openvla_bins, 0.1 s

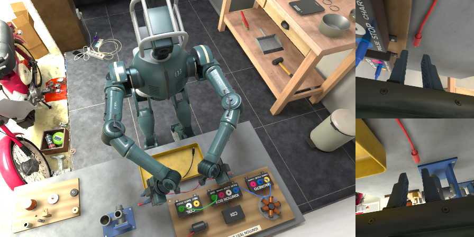R -147 356 957, -60 56 57, 29 82 -50, 24. L 240 258 1025, 59 27 76, -28 -82 50, 24. Base. Camera 1050, 1 -52 -86

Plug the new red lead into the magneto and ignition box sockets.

128 128 128 128 128 128 56 129 129 129 128 128 128 44 128 128 128
